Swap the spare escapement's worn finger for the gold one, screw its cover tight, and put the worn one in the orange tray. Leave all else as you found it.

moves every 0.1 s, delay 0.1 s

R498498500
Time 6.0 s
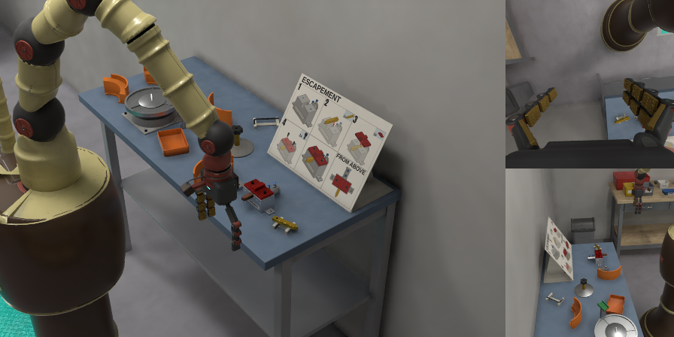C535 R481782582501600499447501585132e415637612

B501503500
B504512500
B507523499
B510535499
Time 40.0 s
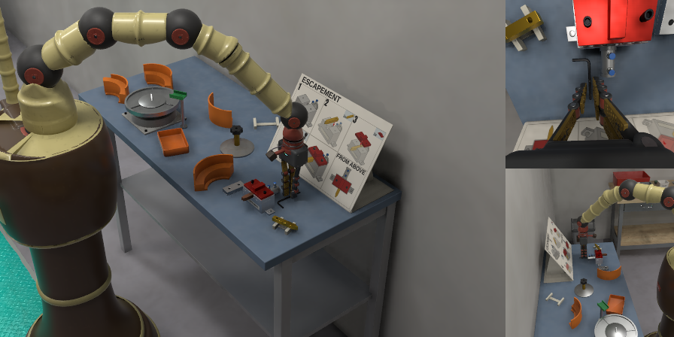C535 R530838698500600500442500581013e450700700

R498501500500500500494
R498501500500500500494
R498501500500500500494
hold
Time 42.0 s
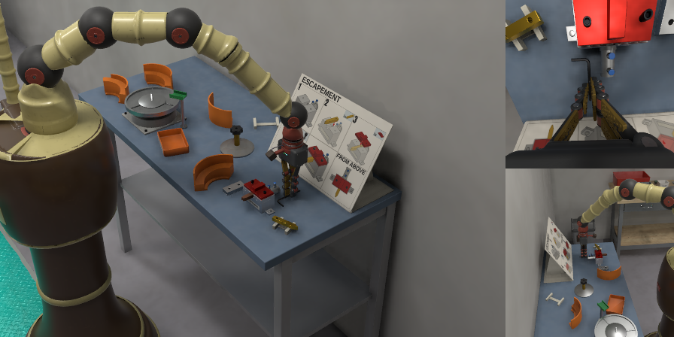C535 R530833698501600500442501581005e448695700

R499472500
R499479501
R499489501
hold
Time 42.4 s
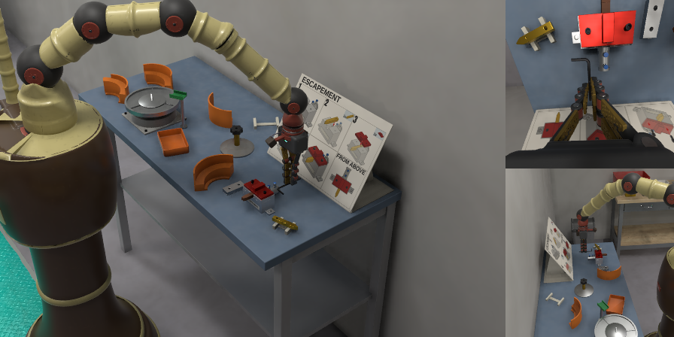C535 R530823698500600500442500581005e447689700

R499498500
hold
hold
hold
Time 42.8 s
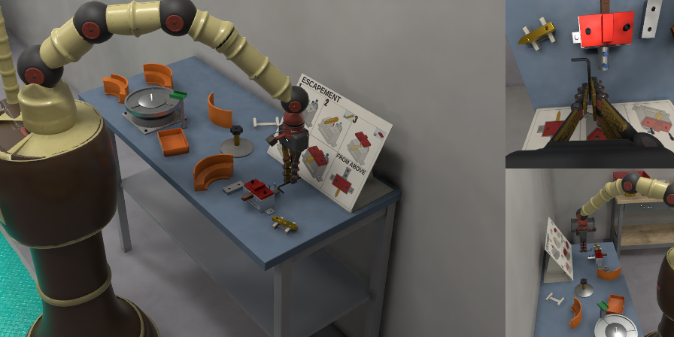C535 R530823698500600500442500581005e447689700

hold
hold
R499487500
R498474500
R498458501
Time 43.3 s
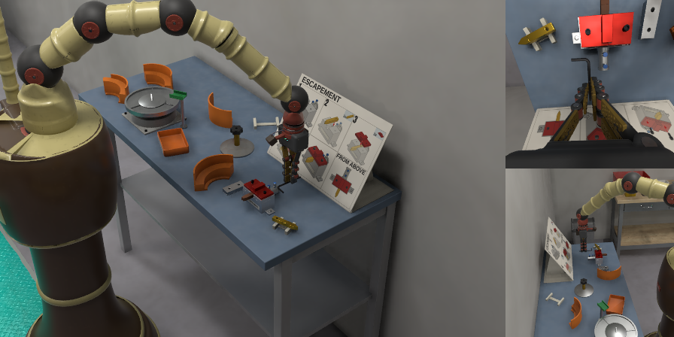C535 R530820698501600500442500581005e445686700

R496452505
R491452521500503501500
R484460539500506501500
R479476553499508501500
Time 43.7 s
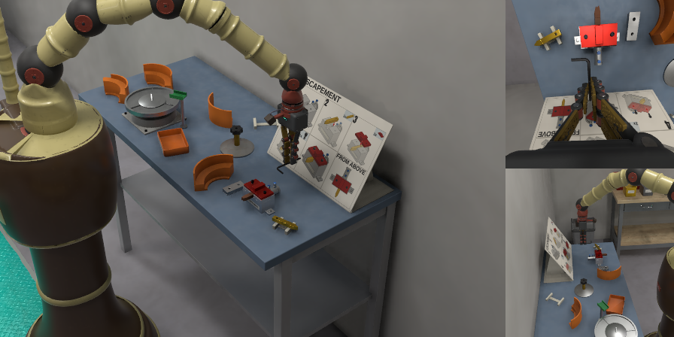C535 R527800706501600500446501584005e438672705

R476490561500509501500
R474499563500509501500
R475498562501509500500
R474497562501509500500
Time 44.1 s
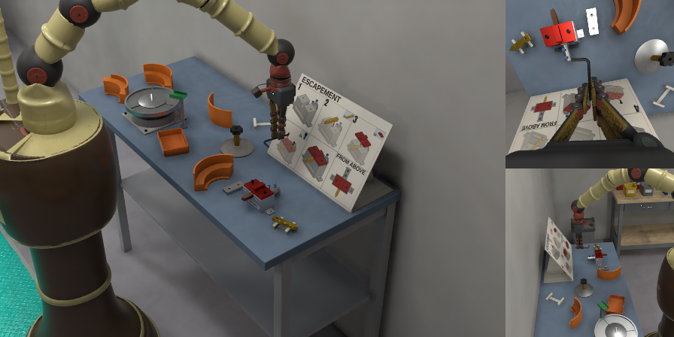C535 R518798730500600499456501590005e433667718

R474498562501509500500
R474499563501509500500
R475498563501509501500
R478497564500509501500
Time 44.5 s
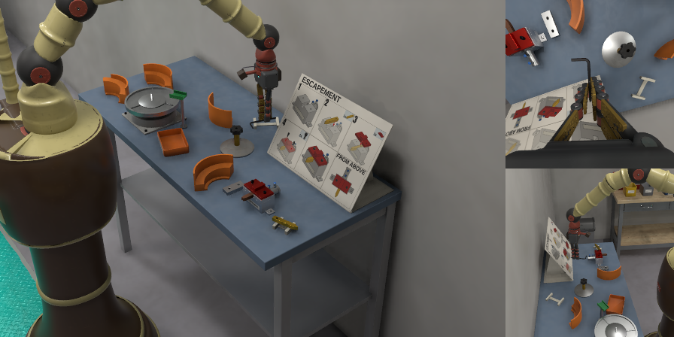C535 R507798757501600500468501595005e427665732

R483498564500509500500
R493499565501509500500
R504499564501509500500
R516500561501508500500
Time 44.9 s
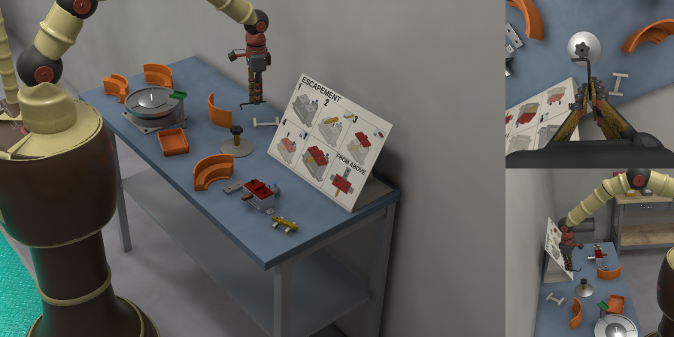C535 R503798788500600499483501599005e426671746

R523502556501507500500
R522509544502507500500
R517517532502506499500
R511523519
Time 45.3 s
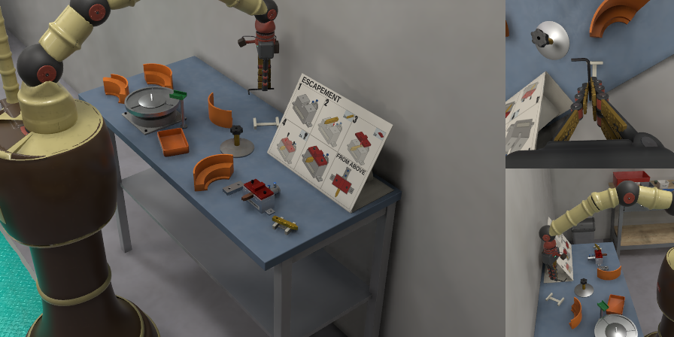C535 R512803809499600499494501600005e432687757

R506527511
R502530504
R500532500
R500532498
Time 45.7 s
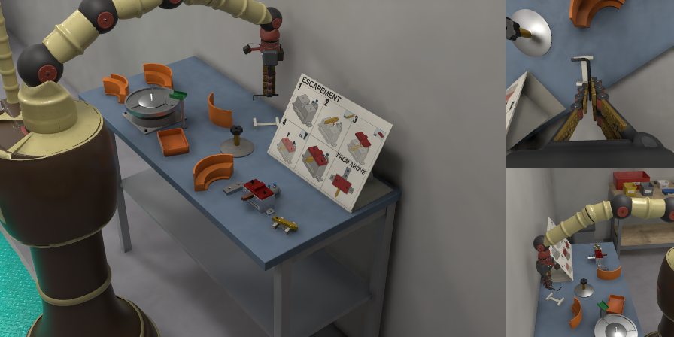C535 R513814813500600500494500600005e434699761

R500532497
R500525497
R499518498
R499508498
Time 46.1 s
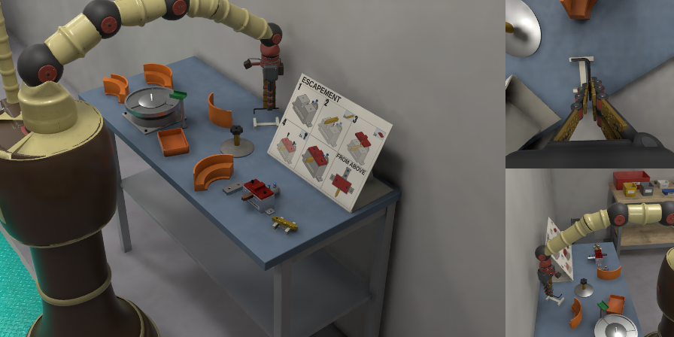C535 R514827813500600500494500600005e436707762

hold
hold
hold
R499499498
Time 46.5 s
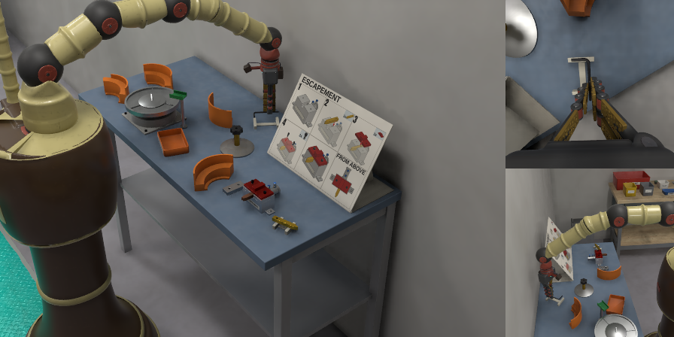C535 R514828813500600500494500600005e436707762

hold
R500499498
R500498497
R500498497
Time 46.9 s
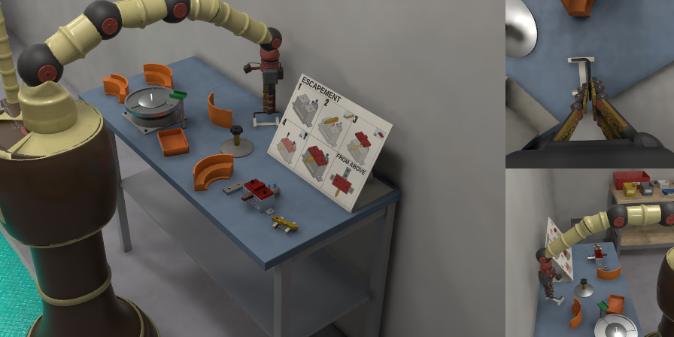C535 R514829812500600500494500600005e436707761

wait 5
R499498498
hold
R499497498
hold
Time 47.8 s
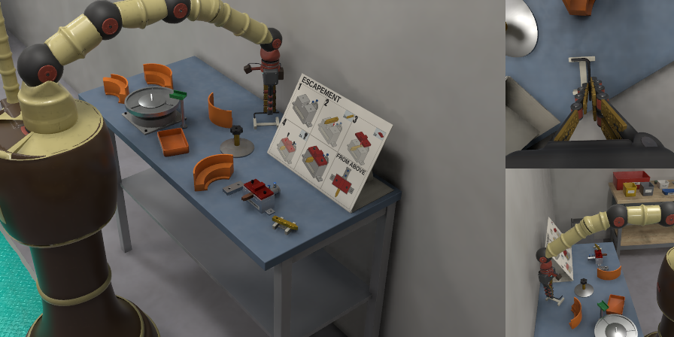C535 R514829812500600500494500600005e436707761

hold
hold
R499504498
R499510498499500500500
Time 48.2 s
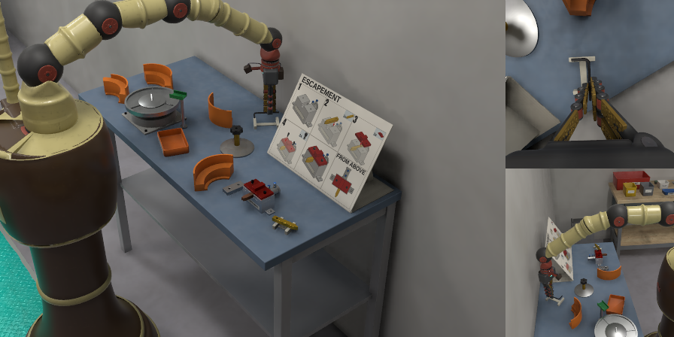C535 R514830812500600500494500600005e436708761

R499512498
R500507499500500499500
R499505498
R499503498
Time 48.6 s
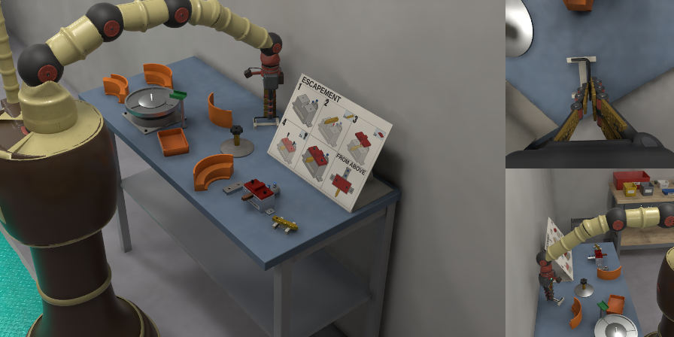C535 R514834812501600499494501600005e437711762

R498502498
hold
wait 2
R499498498500500500510
R499498498500500500508
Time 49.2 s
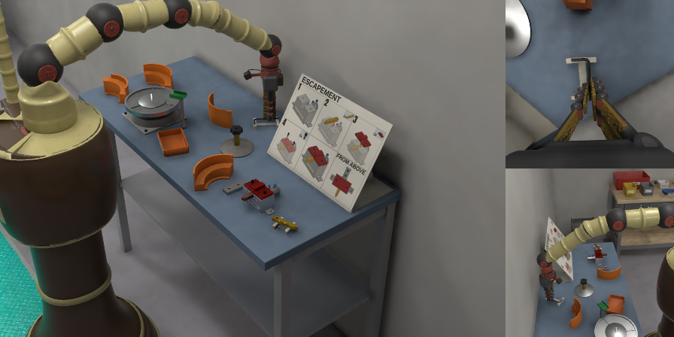C535 R514835812501600499494501600005e437712762

hold
hold
hold
hold
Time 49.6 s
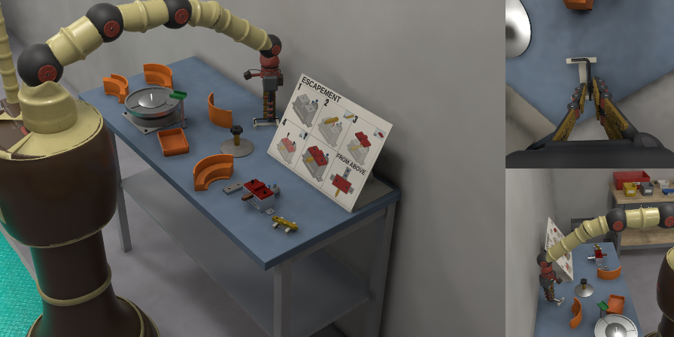C535 R514835812501600499494501600014e437712762

R497499498498500497500
R492501498494499491500
R488501499489498487500
R486499500484498485500
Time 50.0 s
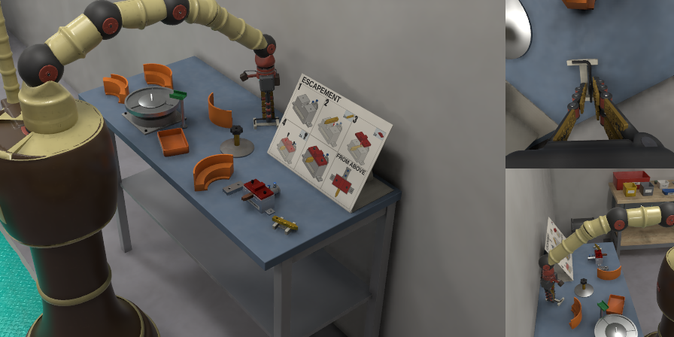C535 R511836812514598488493513599014e432708766

R488498501481498488500
R492499502479499493500
R497499501483500497486
hold
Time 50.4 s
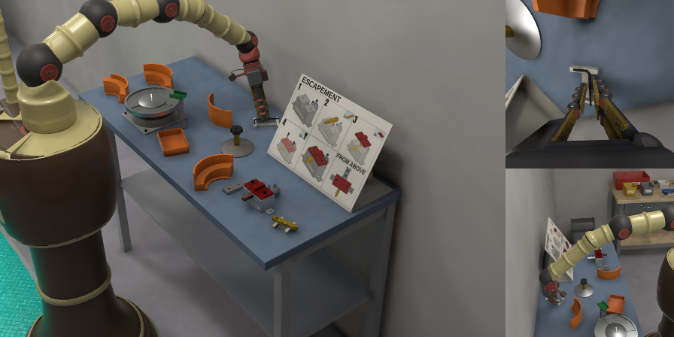C535 R508836813523591465494537593014e426716776

R499498497
hold
hold
hold
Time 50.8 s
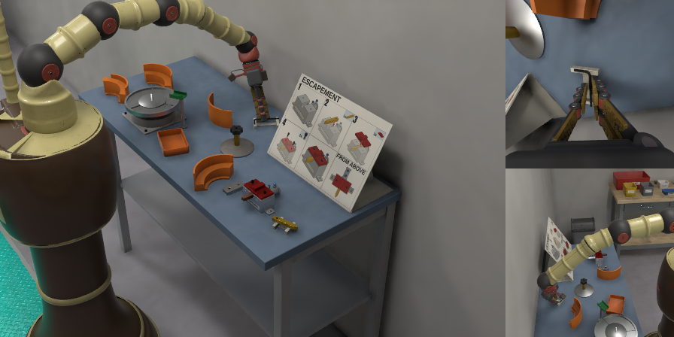C535 R508836813523591465494538592005e426716776

hold
hold
hold
hold
R499487498
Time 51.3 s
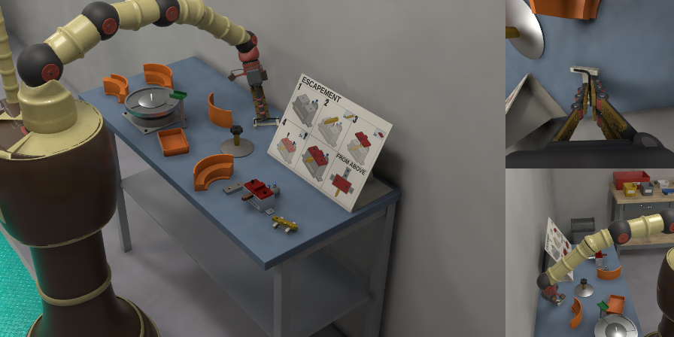C535 R508836813523591464494538592004e426717777

R499475498
R500461499
R498455497
R498445492500500501500
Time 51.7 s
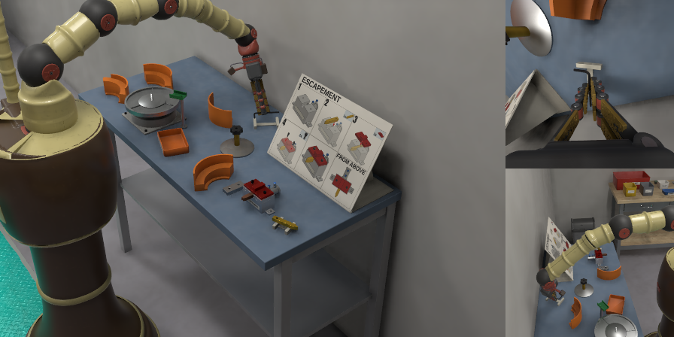C535 R508822813523591465494537593004e424705775

R496442482500501504500
R491456462504505514500
R485476444509508525500
R485491434514509529500
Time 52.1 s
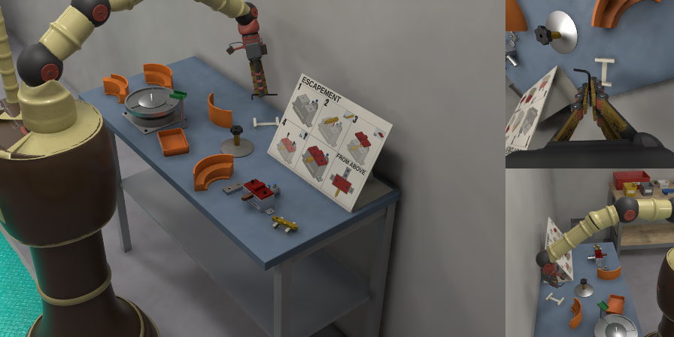C535 R505805802510594468494533594004e427687763

R488496433517508527500
R491498432521508523500
R495497433524509519500
R501497433527509514500
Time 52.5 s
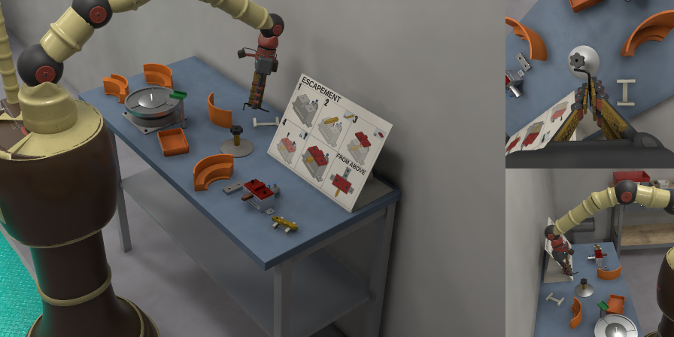C535 R500804770470596500499500600004e437681738

R505498432529510510500
R508498432530512505500
R510499433529513500500
R510498434528515495500
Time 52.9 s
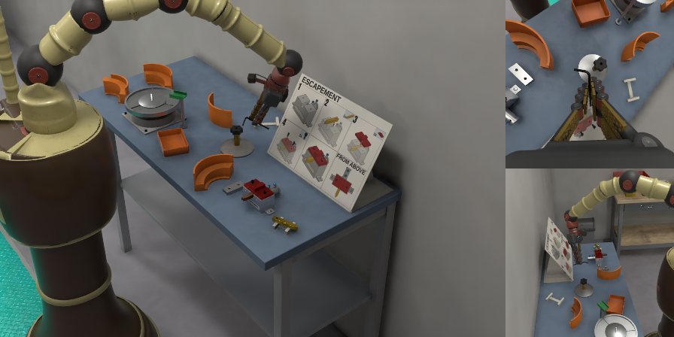C535 R504804741466583544516459590004e443682707

R509498434526517491500
R510497434523519487500
R510497434521521484500
R511497434517523481500
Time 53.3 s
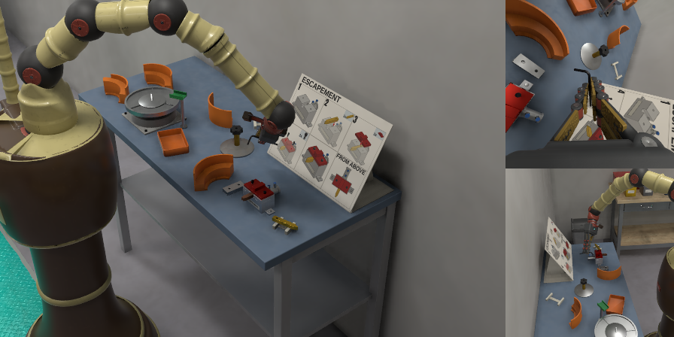C535 R508803716491567574526430567004e439684678

R511499434513525479500
R511498435509527478500
R509501438505526480500
R506512454502521485500
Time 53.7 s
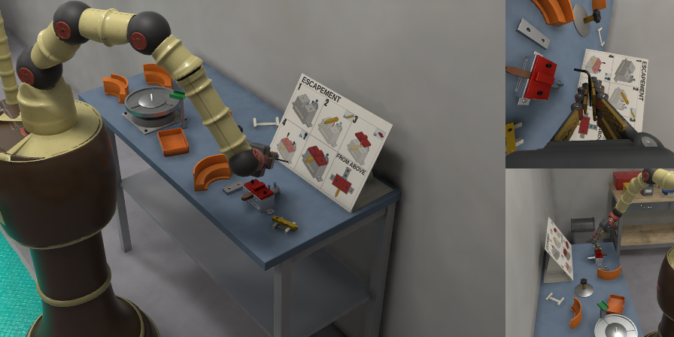C535 R513803688538548579521412543004e429686659

R504524472500513491500
R502527489499507496500
R501520498
R498510502
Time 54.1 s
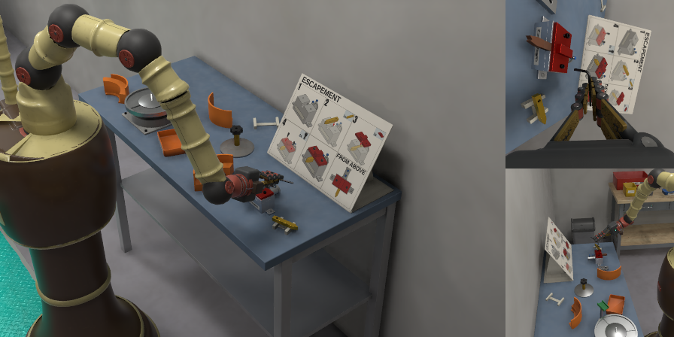C535 R515813676556542572518409539004e429695654

hold
hold
hold
hold
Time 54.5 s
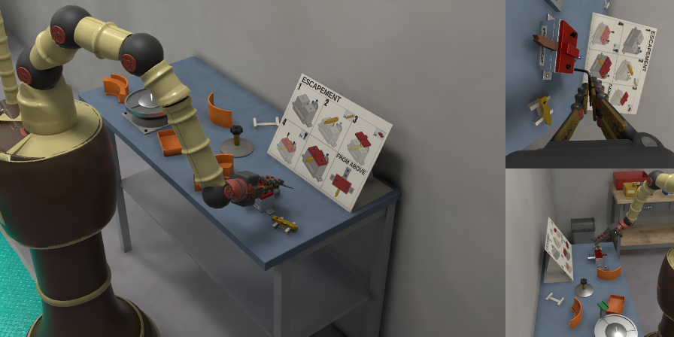C535 R515814677556542571518410539004e429695654

hold
R499499502
R499499504
R499498503
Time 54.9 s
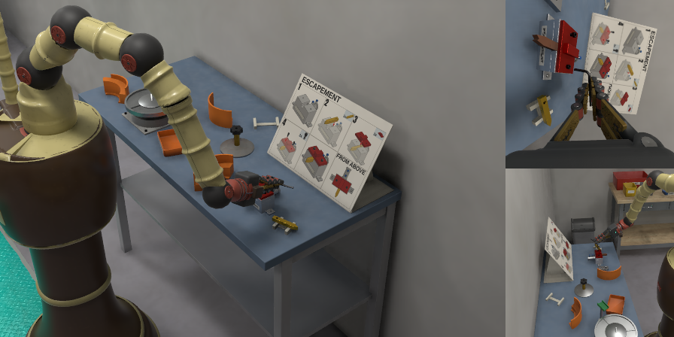C535 R515815677556542572518410539004e429696655

hold
hold
hold
hold
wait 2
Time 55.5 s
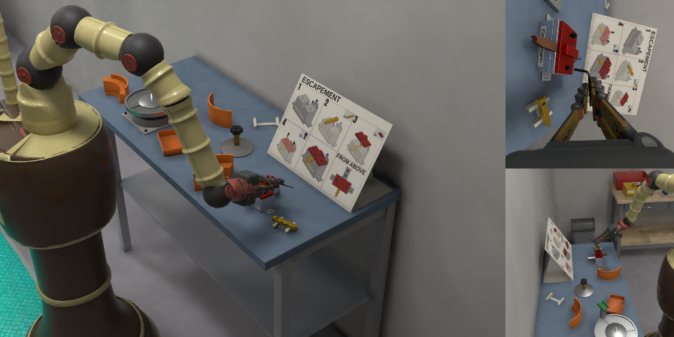C535 R515814677556542572518410539004e429696655

hold
hold
R498498500
hold
hold
R498497501
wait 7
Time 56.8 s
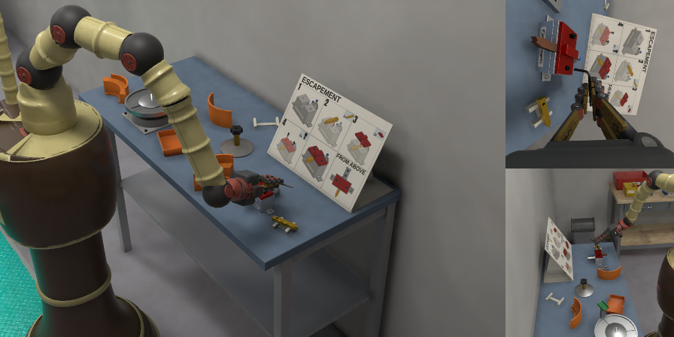C535 R515814677556542572518410539004e429695655

R499503501499498500500
R499508501498496501500
R499508501
R498504501
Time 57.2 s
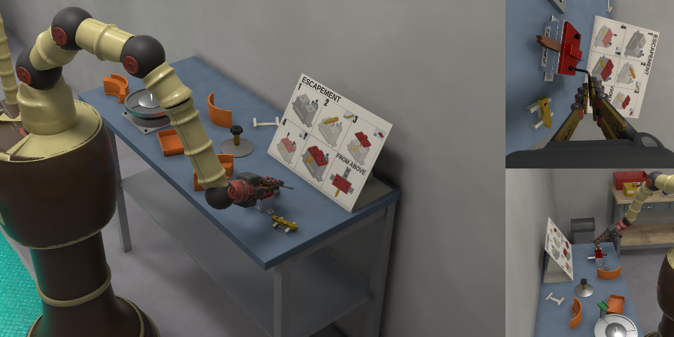C535 R515817678553544573517410541004e431698654

R498501501
R498501501499500500500
hold
hold
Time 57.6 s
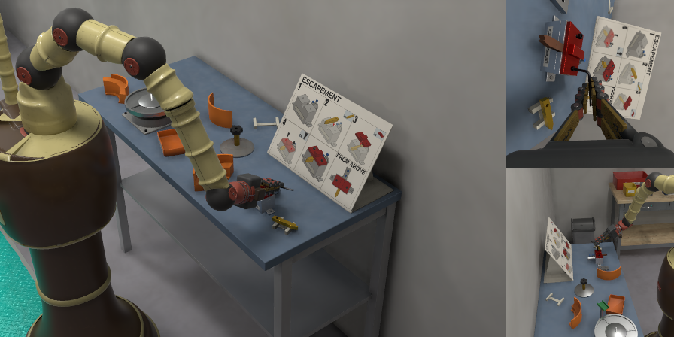C535 R515818678553544573518411541004e431698655

R498499500
R497497500
hold
hold
R498499500
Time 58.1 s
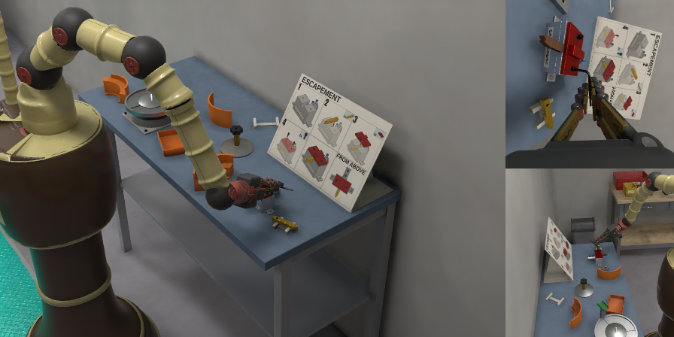C535 R515817678553544573518411542004e430698655

R499500500
R499500500
R499499501
hold
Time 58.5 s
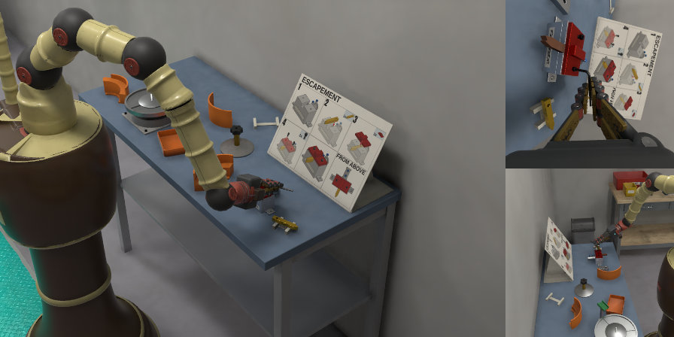C535 R515818678553544573518411542004e431698654

hold
R499499500
R499500500500500500510
R499499500500500500507
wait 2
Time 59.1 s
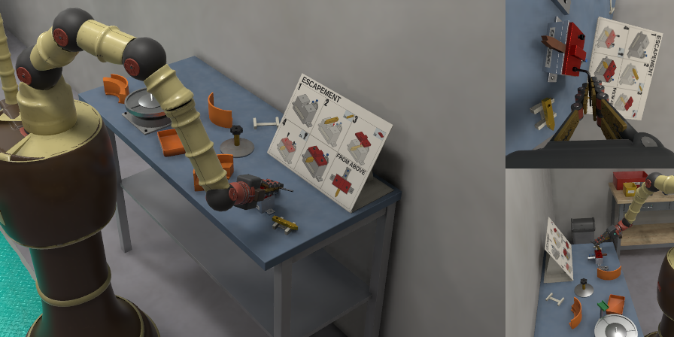C535 R515818678552544573518411542006e431699654

hold
hold
hold
R496497498
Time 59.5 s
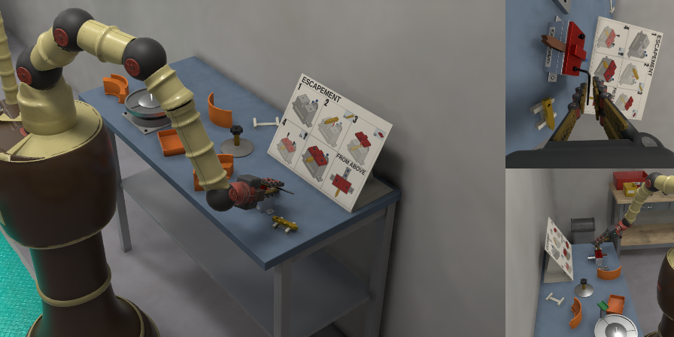C535 R515818678552544573518411542013e431699654

R494495495
R492493492
R492490491
R495484495
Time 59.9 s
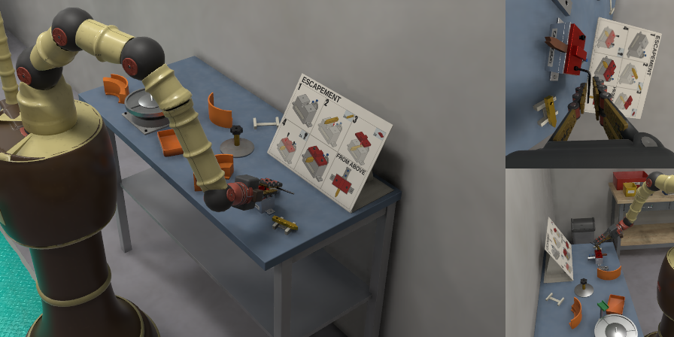C535 R513816674552544573518411542013e429697653

R498480500500499502505
R500485506497490512500
R502492508492481523500
R504498508483478531500
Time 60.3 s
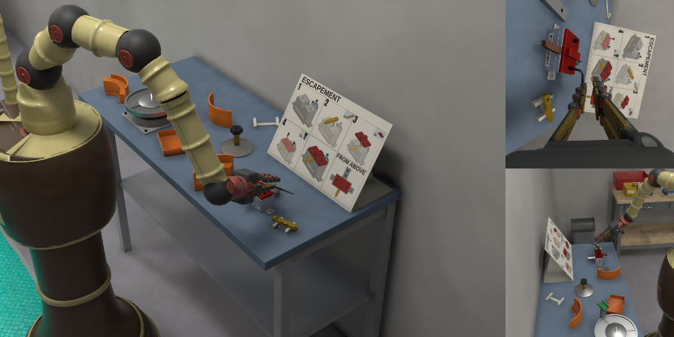C535 R512811675540552575524415546013e431691655

R504501508474480533500
R504500508465486529500
R503500508459491522500
R504498506460495513500
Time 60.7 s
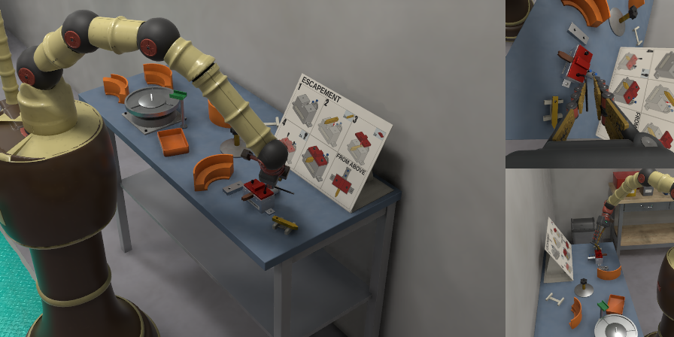C535 R515812678493586551539455581018e441686673

R504498504464498505500
R503500502475499500500
R501503501486499499500
R500503499493500499500
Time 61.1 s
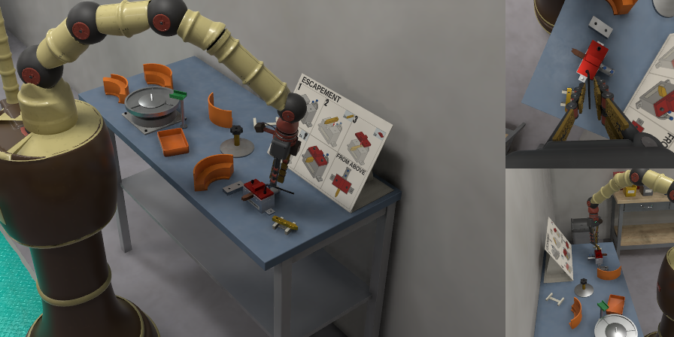C535 R517813680486599508538498592018e443682687

hold
hold
hold
hold
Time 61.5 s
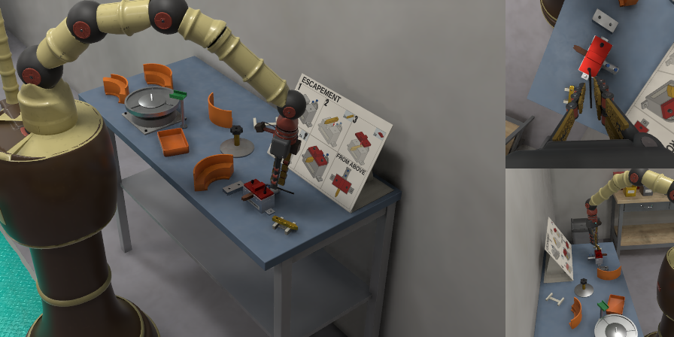C535 R517813680486599506539500592018e443682688

hold
hold
hold
hold
R499504501500499500500
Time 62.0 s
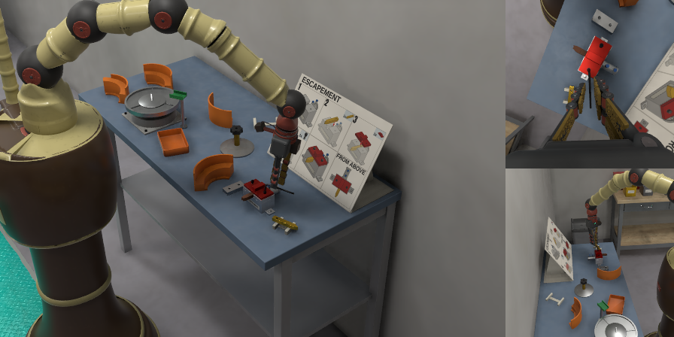C535 R517813680486599506538500592018e443682688

R499509501
R498511501500499500500
R499508500
R498504500
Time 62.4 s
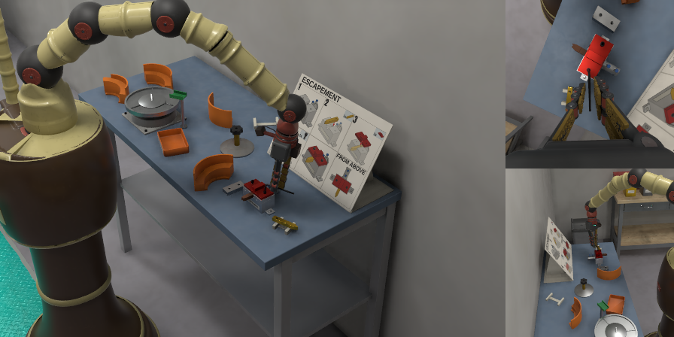C535 R517819680486599506537500593018e444685688

hold
hold
R499498501500500499482
R499498501
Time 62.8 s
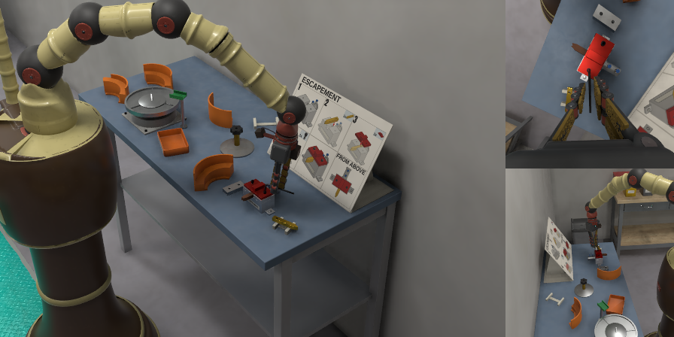C535 R517818680487599506537499593018e444685688

hold
hold
hold
hold
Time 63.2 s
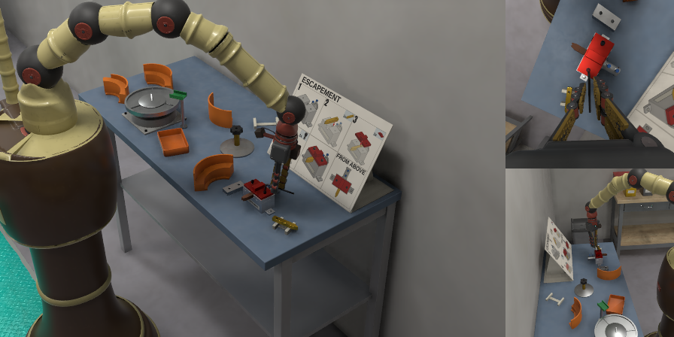C535 R517818680487599506537499593010e444685688

hold
hold
hold
hold
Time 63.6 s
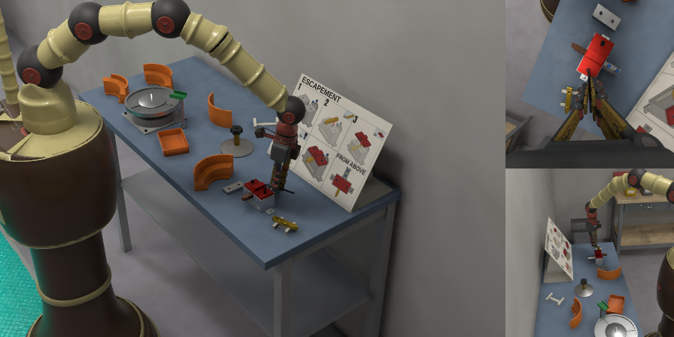C535 R517818680487599506537499593004e444685688

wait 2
R495496501497500493500
R493495503494497486500
R494495507496480488500
R497497511499463497500
